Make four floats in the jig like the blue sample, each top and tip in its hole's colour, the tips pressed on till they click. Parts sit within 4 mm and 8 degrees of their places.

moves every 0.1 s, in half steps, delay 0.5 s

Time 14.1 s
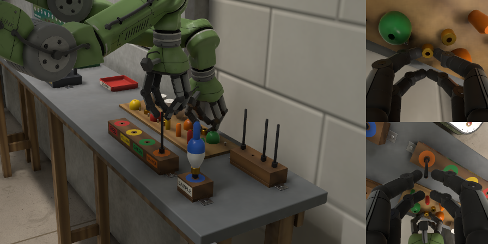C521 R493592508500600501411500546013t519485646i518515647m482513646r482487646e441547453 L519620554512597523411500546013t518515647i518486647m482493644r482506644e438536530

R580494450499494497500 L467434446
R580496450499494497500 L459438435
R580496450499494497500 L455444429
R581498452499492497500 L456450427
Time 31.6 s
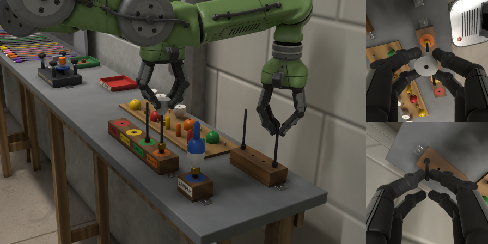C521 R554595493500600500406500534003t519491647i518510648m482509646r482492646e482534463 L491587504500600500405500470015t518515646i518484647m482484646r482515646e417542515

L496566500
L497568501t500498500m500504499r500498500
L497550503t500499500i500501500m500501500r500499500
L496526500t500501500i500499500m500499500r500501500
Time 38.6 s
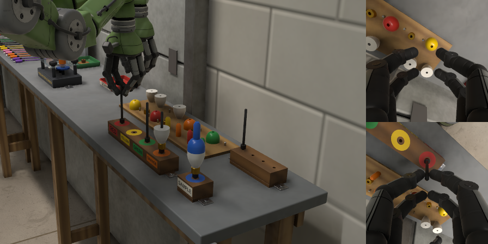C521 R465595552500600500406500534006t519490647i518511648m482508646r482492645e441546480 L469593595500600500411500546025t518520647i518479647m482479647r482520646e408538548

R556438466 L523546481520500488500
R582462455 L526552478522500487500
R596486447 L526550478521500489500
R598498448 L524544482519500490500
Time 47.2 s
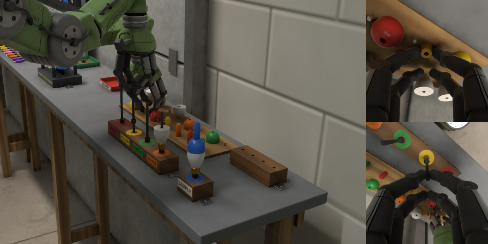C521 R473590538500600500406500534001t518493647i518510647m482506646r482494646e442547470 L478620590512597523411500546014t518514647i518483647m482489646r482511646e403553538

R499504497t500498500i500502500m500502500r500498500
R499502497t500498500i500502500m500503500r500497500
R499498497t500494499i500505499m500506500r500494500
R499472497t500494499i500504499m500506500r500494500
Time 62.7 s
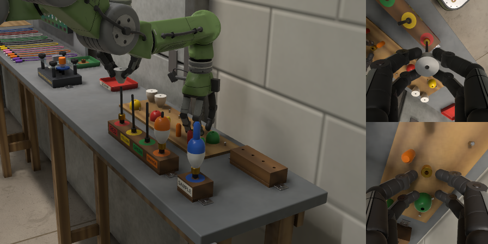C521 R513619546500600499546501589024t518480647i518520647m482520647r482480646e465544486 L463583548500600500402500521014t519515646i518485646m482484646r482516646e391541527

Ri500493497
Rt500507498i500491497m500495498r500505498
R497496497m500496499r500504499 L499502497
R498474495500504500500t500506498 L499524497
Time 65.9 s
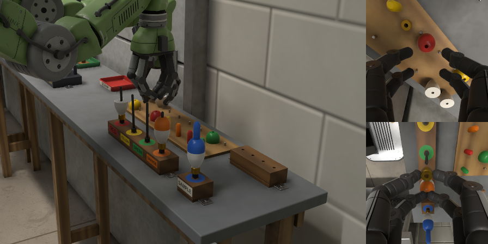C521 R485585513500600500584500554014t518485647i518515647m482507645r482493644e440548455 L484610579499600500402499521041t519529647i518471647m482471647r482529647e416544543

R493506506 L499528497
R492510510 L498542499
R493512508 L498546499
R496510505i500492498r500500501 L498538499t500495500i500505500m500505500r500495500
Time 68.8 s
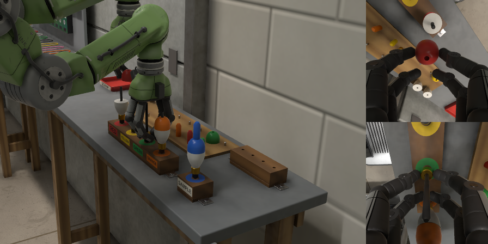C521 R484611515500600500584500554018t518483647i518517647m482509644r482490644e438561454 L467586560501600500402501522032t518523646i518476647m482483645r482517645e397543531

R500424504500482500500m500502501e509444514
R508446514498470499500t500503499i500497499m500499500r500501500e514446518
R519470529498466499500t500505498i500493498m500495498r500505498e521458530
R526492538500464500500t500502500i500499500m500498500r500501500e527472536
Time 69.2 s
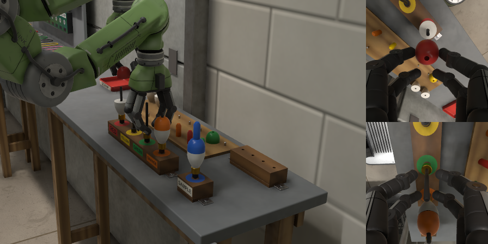C521 R484604515500600500584500554025t518479647i518521647m482517645r482483645e439559454 L465584558500600500402500522032t518523646i518476647m482483645r482517645e395542530

R527508541500464500500t500503499i500496499m500495499r500505499
R525518540500464500500t500499501i500502501m500502501r500499501 L498500499
R524524537500464500500r500499501
R523526535503464499500
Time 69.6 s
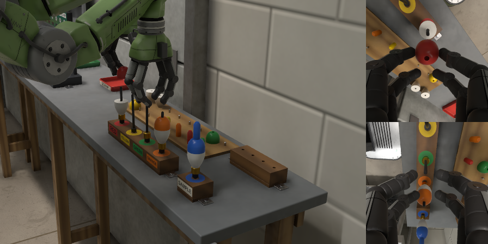C521 R485588516500600500577500563025t518480647i518520646m482520646r482480646e441549457 L465584558500600500402500522032t518523646i518476647m482483645r482517645e396541530

R521528534503464499500
R521530534503464499500
R522532532501464498500
R522532532501464498500
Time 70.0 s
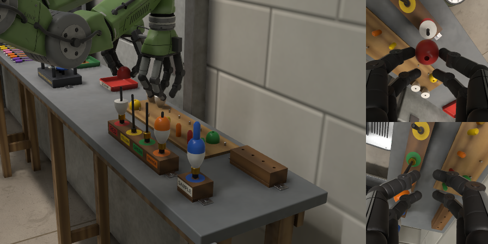C521 R490589525500600499558501581017t518483646i518516646m482516646r482484645e446545465 L465584558500600500402500522032t518523646i518476647m482483645r482517645e395541530

R522532532502464501500
R522534532502464501500
R520534531501464498500
R517532528501466498500
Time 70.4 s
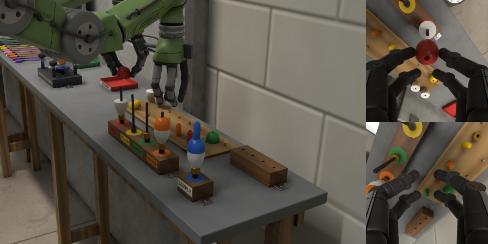C521 R495595533500600500535500594020t518482647i518518646m482518646r482482646e451545471 L465584558500600500402500522032t518523646i518476647m482483645r482517645e395541530

R515528523503470499500
R512520518503476499500
R508514512503484499500
R504506506501492498500
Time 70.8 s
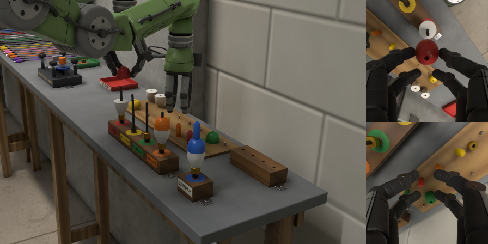C521 R500602540499600499509501600020t518482647i518518646m482519646r482482647e455543478 L465584558500600500402500522032t518523646i518476647m482483645r482517645e395541530

Lt500495499i499507498
hold
hold
hold
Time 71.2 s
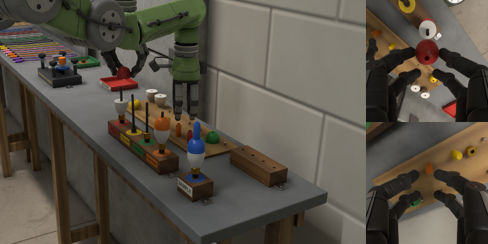C521 R504609546500600500487500599020t518482647i518518646m482519646r482482647e459541483 L465584558500600500402500522032t518523646i518476647m482483645r482517645e395541530

hold
L499500497
L499502497
Li499507498
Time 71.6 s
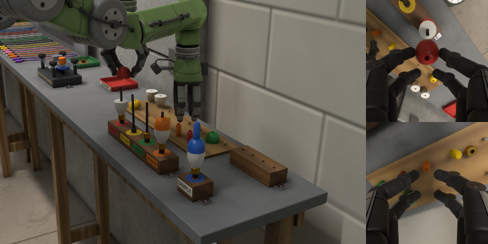C521 R504610547500600500483500599020t518482647i518518646m482519646r482482647e459541484 L465584558500600500402500522032t518523647i518476647m482483645r482517645e395541530

Li499507498
L499498497i499507498
R499502497 L498498495i499507498
R499514497 L495504485i499507498
R499528497 L492508476i499507498
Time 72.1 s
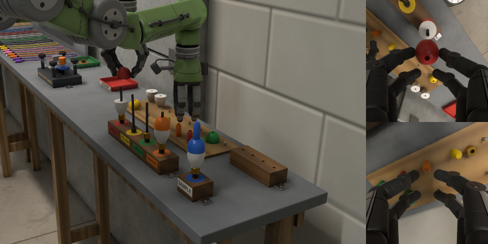C521 R504610547500600500483500599020t518482647i518518646m482519646r482482647e459541484 L465585558500600500402500522032t518523647i518476647m482483645r482517645e395542530

R499532497 L491512473i499507498
R499532497t500503500i500498500m500498500r500503500 L493512480i499507498
R498522499t500505500i500496500m500496500r500505500 L495512490i499507498
R498514499t500505500 L499512497i499507498
Rt500505500i500496500m500496500r500505500 L498514499i499507498
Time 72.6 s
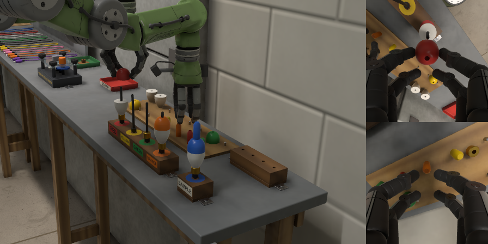C521 R504612547500600500483500599020t518482647i518518646m482519646r482482647e459541484 L464585556500600500402500522032t518524647i518476647m482483645r482517645e395542530

Rt500504500i500495500m500496500r500504500 L499514497i498507498
Rt500500499i500498500m500496500 L499508497i498507498
Rt500503499i500498499m500499500r500502499 Li498507498
Rt500506497i500494497m500496498r500505497 L498500499i498507498
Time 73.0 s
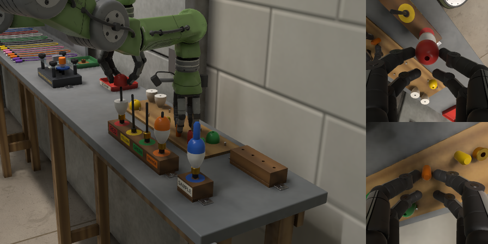C521 R504618547500600500483500599015t518485647i518516646m482516646r482485647e460542485 L463588553500600500402500522032t518524647i518476647m482483645r482517645e393544528

Rt500506498r500505498 Li498507498
Li498507498
Li498507498
R499484497500498500500 L499510497i498507498
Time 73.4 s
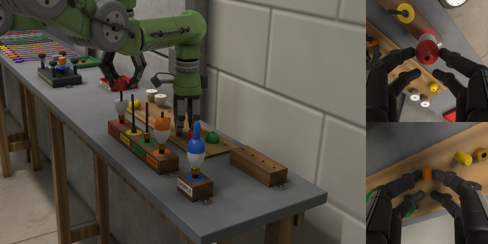C521 R504618547500600500483500599012t518487647i518514647m482512646r482489647e460542485 L464591553500600500402500522032t518524647i518476646m482483645r482517645e392545528

R499462497 L499532497i498507498
R495440485500494500500 L499540497t500498499i499504499
R490430466499486502500 L499530497t500501500i500501500
R487428446499480502500 L497514497i500499500m500499500r500501500
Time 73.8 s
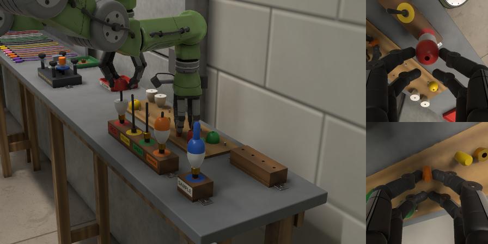C521 R504618547500600500483500599010t518488646i518514646m482509645r482494644e460542485 L464591553500600500402500522032t518524647i518476646m482483645r482517645e392546528

R484432431500480500500 L497506497t500501500i500498500m500498500r500502500
R482438424500480500500 L497502497t500502500i500497500m500497500r500503500
R482442420497478501500 L499502497t500503500i500497500m500496500r500504500
R482446420497478501500 L499490502500498500500t500504500i500496500m500491501r500509501
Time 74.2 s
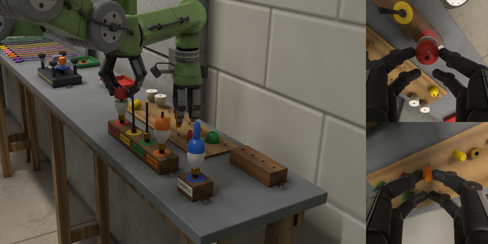C521 R504611546501600500481500598010t518488646i518514646m482509645r482494645e459542483 L464596553499600500402500522032t518524647i518476646m482483645r482517645e392548528

R480448419497478501500 L502468507500496500500t500502500i500498500e507480503
R481454422497480501500 L506464528500488500500m500493501r500507501
R485460430497482501500 L513484561500478500500
R487470446497486501500 L520506585500468500500t500494500i500505500m500503501r500496501
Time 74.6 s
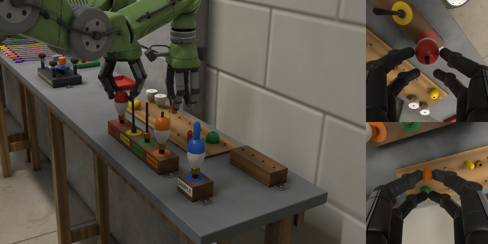C521 R501596531501600501465499594010t518488646i518514646m482509645r482494645e453544472 L464599552500600500402500522037t518526647i518473647m482481645r482519645e392549528

R490480464497490501500 L524520593501466498500
R495490479 L523524595503466499500i500505500r500496500
R497496490 L523526595503464499500t500497499i500504499m500504499r500496499
R497498497 L522526592501464498500t500499500i500502500m500501500r500499500
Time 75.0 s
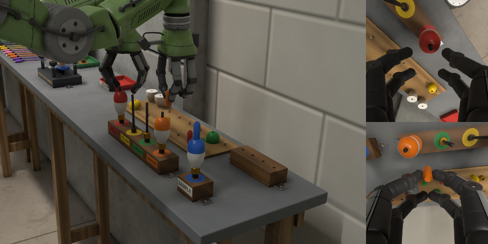C521 R498585514501600501452499588010t518488646i518514646m482509645r482494645e447542461 L465594557500600500401500516042t518529647i518471647m482473646r482527646e393546529

L522526592501464498500
L520526592503466499500t500501500r500501500
L520528592503466499500
L520526585503468499500
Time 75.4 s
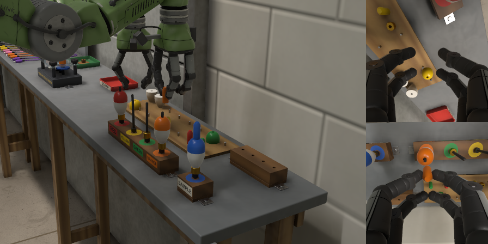C521 R497581508500600500447500585010t518488646i518514646m482509645r482494645e444540455 L469598576500600499400500491031t518523647i518476647m482476647r482523647e402546537

L520522574503470499500
L514518557503478499500
L509512538503484499500
L505506519
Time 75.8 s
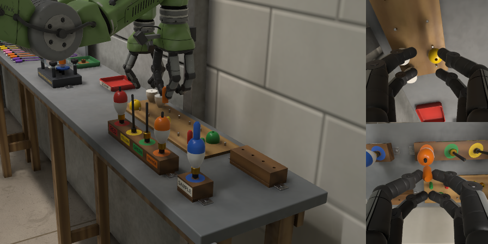C521 R497581508500600500447500585010t518488646i518514646m482509645r482494645e444539455 L474604596499600499406499466030t518523647i518477647m482477647r482523647e411544549

L502500507501496498500
hold
hold
hold
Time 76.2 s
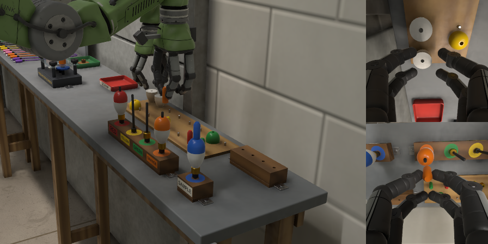C521 R497582508500600500447500585010t518488646i518514646m482509645r482494645e443539455 L477609610499600499414499450030t518523646i518477647m482477647r482523646e419539560

hold
hold
R499502497
hold
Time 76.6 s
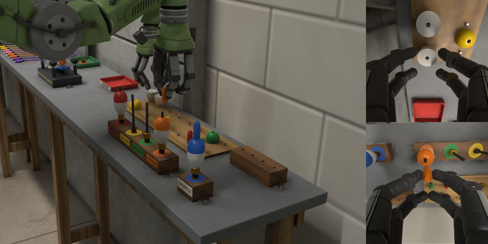C521 R497581508500600500447500585010t518488646i518514646m482509645r482494645e443539455 L478610613500600499416499446030t518523646i518477647m482477647r482523646e420537562

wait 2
R494504493i500492498m500499500 L496512499
R491510490 L496524499
R491512490 L496528499
R495512491i500492497 L499524497t500498500i500503500m500504500r500498500
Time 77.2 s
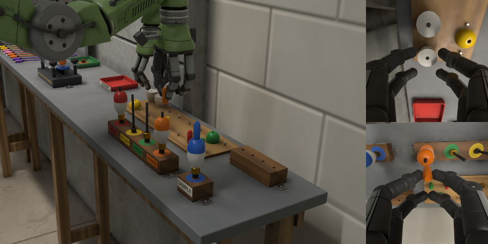C521 R497582508500600500447500585010t518488646i518514646m482509645r482494645e443540455 L478610613500600500416500446030t518523646i518477647m482477647r482523646e420537562

R496512494 L499520497t500492500i500508500m500509500r500492500
R497512497 L499512497t500491500i500508500r500491500
R498514499 Lt500496499i500506498m500506498r500494498
R499514497 L497500497t500497499i500507498m500507497r500494498
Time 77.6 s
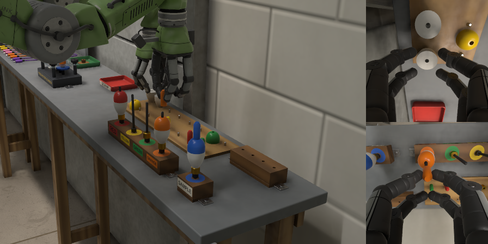C521 R496583507500600500447500585010t518488647i518514647m482509645r482494645e443540454 L478613613500600500416500446030t518523646i518477647m482477647r482523646e420537563

R499508497
R499504497 Lt500497499i500504499
Lm500504499
hold
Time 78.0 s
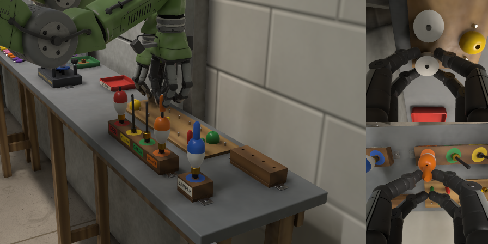C521 R495586506500600500447500585010t518488647i518513647m482509645r482494645e442542453 L478617613500600500416500446017t518516647i518483647m482483647r482517647e421538563

R499504497t500508497i500489495m500494497r500505497
R498510499t500519491i500474486m500480489r500520489
R496518499t500530482i500460473m500466476r500533476
R496526499t500535478i500456467m500462471r500537470
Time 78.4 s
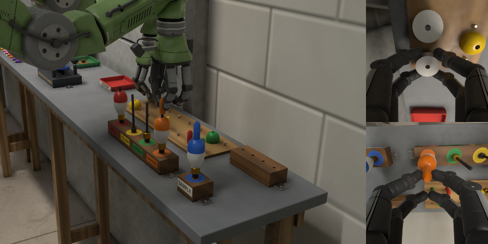C521 R495587506500600500447500585010t518488647i518513646m482509645r482494645e442543453 L477617613500600500416500446015t519516646i518485646m482485646r482516646e421538563

R496534499t500534478i500456467
R496530499
R495522496t500533478i500456468
R496510494
